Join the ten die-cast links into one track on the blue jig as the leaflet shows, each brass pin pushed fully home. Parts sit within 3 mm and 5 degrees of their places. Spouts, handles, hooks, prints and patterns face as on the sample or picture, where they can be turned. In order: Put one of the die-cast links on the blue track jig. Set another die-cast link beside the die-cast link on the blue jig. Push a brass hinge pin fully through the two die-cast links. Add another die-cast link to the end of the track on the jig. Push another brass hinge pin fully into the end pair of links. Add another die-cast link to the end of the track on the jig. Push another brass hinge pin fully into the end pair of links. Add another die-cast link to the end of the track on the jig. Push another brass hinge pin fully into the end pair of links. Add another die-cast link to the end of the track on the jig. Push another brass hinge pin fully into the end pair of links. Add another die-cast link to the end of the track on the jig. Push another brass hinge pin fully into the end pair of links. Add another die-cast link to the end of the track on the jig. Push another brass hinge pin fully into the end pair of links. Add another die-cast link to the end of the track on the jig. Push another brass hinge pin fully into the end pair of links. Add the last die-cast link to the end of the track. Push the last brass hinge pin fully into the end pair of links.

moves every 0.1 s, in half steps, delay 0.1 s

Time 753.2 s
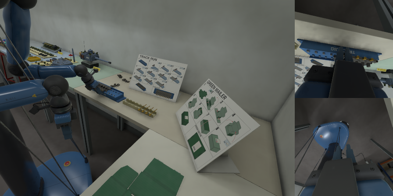C530 R427621361500600500545500411018e355567328 L422633484528585545416500554008e327581441

L508500512
hold
hold
hold
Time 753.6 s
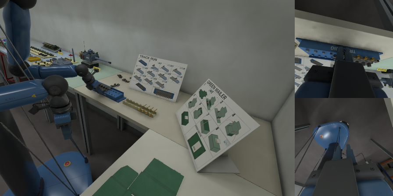C530 R427621361500600500545500411018e355567328 L423633484528585545416499554008e329581441

L504500506
L501500503503500499510
L501500503501500498509
hold
